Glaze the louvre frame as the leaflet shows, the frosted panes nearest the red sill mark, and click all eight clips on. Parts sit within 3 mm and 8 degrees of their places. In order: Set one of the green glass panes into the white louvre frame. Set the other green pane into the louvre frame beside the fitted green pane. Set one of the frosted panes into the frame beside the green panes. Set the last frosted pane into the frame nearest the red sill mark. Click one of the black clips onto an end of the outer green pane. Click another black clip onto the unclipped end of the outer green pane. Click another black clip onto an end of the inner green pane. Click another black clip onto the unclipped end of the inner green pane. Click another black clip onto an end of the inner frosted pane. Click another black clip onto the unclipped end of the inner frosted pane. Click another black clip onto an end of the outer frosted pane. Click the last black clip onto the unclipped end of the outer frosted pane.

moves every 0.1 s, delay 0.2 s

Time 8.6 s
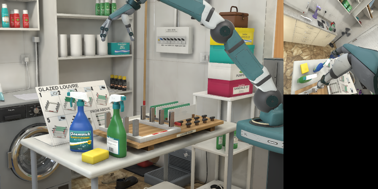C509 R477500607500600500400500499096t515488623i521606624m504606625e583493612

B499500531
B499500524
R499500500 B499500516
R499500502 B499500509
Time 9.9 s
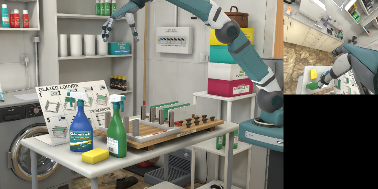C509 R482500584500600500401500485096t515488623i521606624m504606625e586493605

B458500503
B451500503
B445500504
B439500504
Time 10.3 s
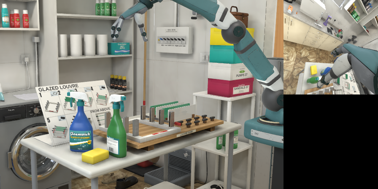C509 R491500593500600500401500484096t515488623i521606624m504606625e595493613

B434500504
B431500503
B429499504
B427499504
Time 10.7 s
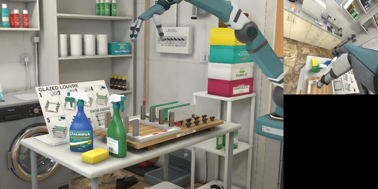C509 R510500609500600500401500484096t515488623i521606624m504606625e614493630

B427500502
B427500501
B430500503
B432500503
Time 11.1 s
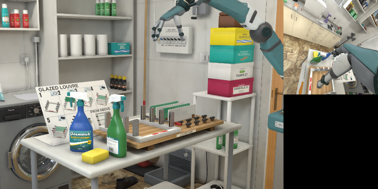C509 R532500628500600500402500483096t515488623i521606624m504606625e635493650

B437500502
B442500503
B448500503
B455500502
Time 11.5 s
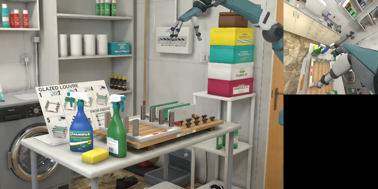C509 R553500647500600500402500482096t515488623i521606624m504606625e656493670

B463500502
B471500502
B479500501
B489500500
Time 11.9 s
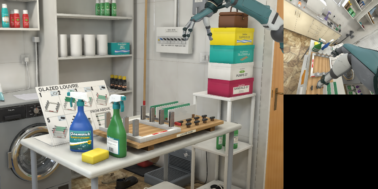C509 R567500660500600500402500481096t515488623i521606624m504606625e669493683

hold
hold
hold
hold
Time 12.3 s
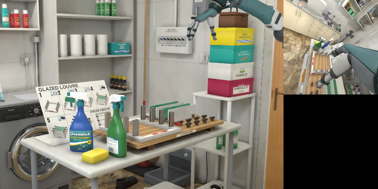C509 R571500663500600500402500481096t515488623i521606624m504606625e674493687

hold
hold
R492503507499503500500t500504501i500496501m500495500
R483506516498506501500t500512501i500488501m500488500
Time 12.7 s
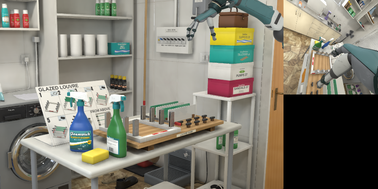C509 R571500663500600500402500481096t515488623i521606624m504606625e673493687

R473512525497509501500t500511501i500486501m500488500
R469516531496511501500t500513500i500488500m500488500
R469521534496512501500t500511500i500489500m500488500
R471524535496512502500t500512500i500489500m500488500
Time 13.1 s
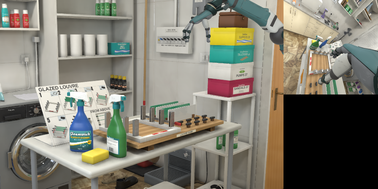C509 R564503669499600497401499489083t515498624i521594626m504596625e668497689

R473527535496511502500t500513500i500489500m500488500
R476530535496511502500t500511500i500489500m500488500
R478533535496510502500t500510500i500488500m500488500
R480534535497510502500t500509500i500487500m500488500
